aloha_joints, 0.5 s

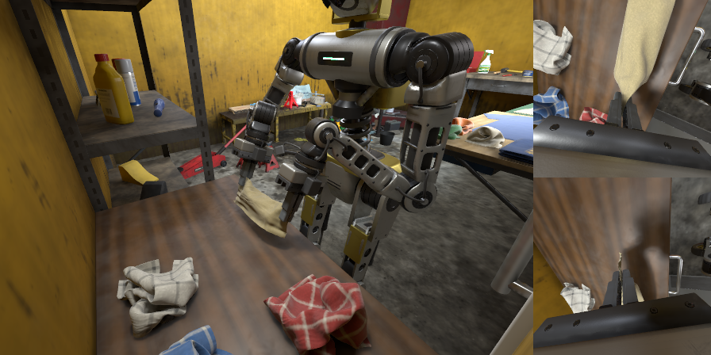R joints 18 27 -51 132 14 -102 -31, 343 -92 908, 41 7 -91, -91 -1 -41, 5. L joints -5 5 -26 135 -7 -105 115, 337 119 910, 41 -4 -91, -91 -3 -41, 5. Torso joints 484. Base. Camera 628 517 1269, -46 -76 -46, -85 52 -2
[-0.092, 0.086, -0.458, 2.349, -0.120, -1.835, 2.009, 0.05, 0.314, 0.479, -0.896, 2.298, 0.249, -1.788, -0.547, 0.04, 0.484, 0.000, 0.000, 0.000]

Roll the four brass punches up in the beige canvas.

[-0.120, 0.148, -0.603, 2.411, -0.154, -1.869, 2.149, 0.01, 0.226, 0.567, -0.899, 2.420, 0.228, -1.791, -0.513, 0.04, 0.484, 0.000, 0.000, 0.000]
